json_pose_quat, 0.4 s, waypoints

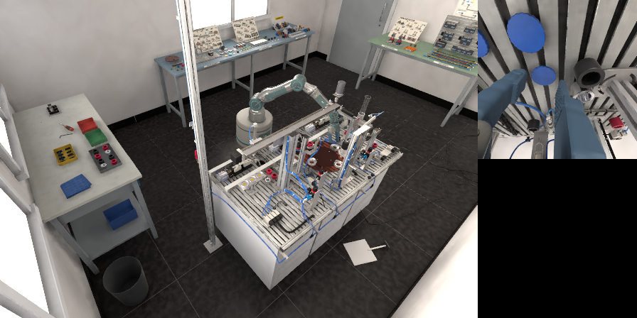R 687 339 826, 40 4 -91, 26 95 16, 51. Base. Camera 1568 -1380 2240, -58 45 -68, 61 79 0
{"arm": {"position": [0.687, 0.339, 0.826], "rotation": [0.202, 0.147, 0.967, 0.052], "gripper": 0.051}, "base": [0.000, 0.000, 0.000]}

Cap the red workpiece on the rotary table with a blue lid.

{"arm": {"position": [0.687, 0.339, 0.819]}}
